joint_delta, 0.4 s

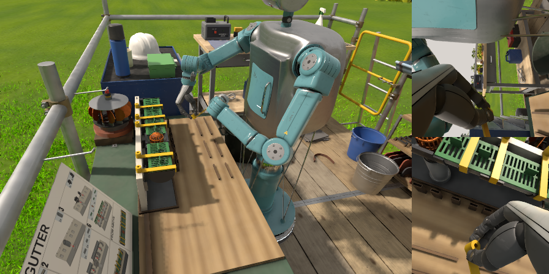R joints 58 26 -59 110 56 -99 89, 418 -55 915, -45 36 -82, 81 -21 -54, 9, tips 15 32 124, 24 57 126, 6 56 124. L joints 32 21 -53 112 90 -58 -102, 305 -95 926, 23 -75 -62, 78 52 -35, 0, tips 16 -36 125, 18 -52 126, 6 -45 62. Torso joints 313. Base. Camera 623 889 1456, -23 -79 -57, -97 26 4

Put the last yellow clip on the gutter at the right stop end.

R500500500500501500500491t501511497i498492497m500499500 L500500500500500500500516t499510499i497483498m500502508
